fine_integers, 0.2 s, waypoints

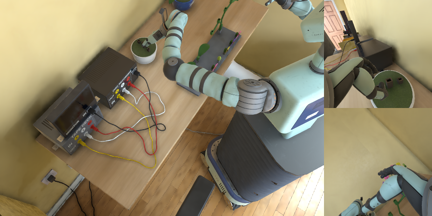R 489 -128 325, 7 99 12, 98 -9 19, 81, tips 13 -10 103, 18 89 104, 3 90 105. L 629 377 125, 50 23 -83, 42 -91 0, 17, tips 14 -18 91, 14 -60 92, 5 -36 62. Base. Camera -211 701 1182, 41 -20 -89, -44 -90 0
48936,-12764,32491,-10844,-12251,-14592,8060,1260,-1032,10330,1784,8897,10428,338,8962,10529,62904,37709,12525,-28243,-6146,-8574,1743,1372,-1836,9077,1389,-6033,9159,513,-3646,6229,0,0,0

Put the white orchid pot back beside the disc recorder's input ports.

48936,-12766,32492,-10839,-12259,-14600,8060,1258,-1031,10331,1785,8896,10429,337,8961,10529,63336,38055,11857,-28346,-5921,-8646,1760,1376,-1827,9079,1331,-6094,9208,515,-3648,6240,-1,-2,0
